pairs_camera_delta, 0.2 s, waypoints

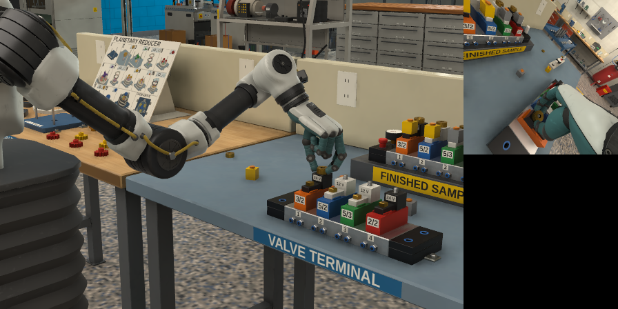R 190 24 1419, 1 96 27, 88 12 -45, 16, tips 11 31 124, 24 61 125, 7 63 125, -10 41 59, -22 40 53. Base. Camera 513, -1 -96 -26

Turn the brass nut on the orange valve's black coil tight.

position x=+0 y=+0 z=+0 rotation rx=-0.3 ry=+21.2 rz=+5.8 grip=-15 thumb thumb_x=+7 thumb_y=+22 thumb_z=-7 index index_x=-2 index_y=-10 index_z=-3 middle middle_x=-1 middle_y=-10 middle_z=-4 ring ring_x=+0 ring_y=+1 ring_z=-2 little little_x=+0 little_y=+1 little_z=-2 | base forward=+0 left=+0 turn_left=+0.0
